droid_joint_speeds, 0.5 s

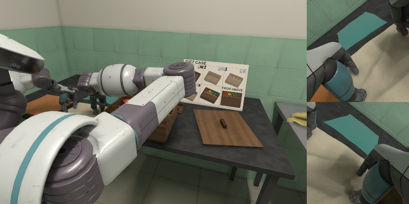R joints 138 24 -102 112 57 -79 94, 732 82 808, 1 1 -100, 100 1 1, 27, tips 21 25 153, 22 91 155, 9 54 93. L joints 105 66 -64 121 58 -71 45, 732 276 807, 1 0 -100, -99 15 -1, 27, tips 21 -25 153, 22 -91 154, 8 -54 93. Torso joints 233. Base. Camera -124 -430 1334, 88 20 -43, 23 -97 3

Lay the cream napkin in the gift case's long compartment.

[-0.02, 0.00, -0.01, -0.01, -0.02, 0.01, 0.00, 0.77, 0.000, 0.000, 0.000, 0.000, 0.000, 0.000, 0.000, 0.000, 0.000, -0.03, 0.00, -0.01, 0.00, -0.02, 0.02, 0.00, 0.77, 0.000, 0.000, 0.000, 0.000, 0.000, 0.000, 0.000, 0.000, 0.000, 0.000, 0.000, 0.000, 0.000]
